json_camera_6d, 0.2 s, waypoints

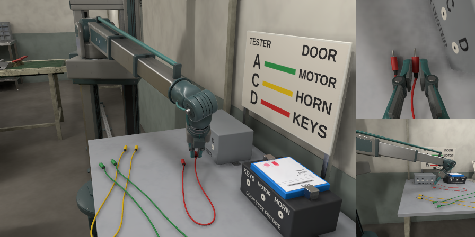R 59 111 968, -1 64 77, 100 -3 3, 11. Base. Camera 487, 0 -94 -35
{"arm": {"position": [0.059, 0.111, 0.968], "rotation": [-0.039, -0.768, 0.640, 0.999, -0.026, 0.030], "gripper": 0.011}, "base": [0.000, 0.000, 0.000]}

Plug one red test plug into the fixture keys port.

{"arm": {"position": [0.069, 0.098, 0.934], "rotation": [0.090, -0.768, 0.635, 0.986, -0.020, -0.164], "gripper": 0.000}, "base": [-0.001, 0.000, 0.000]}
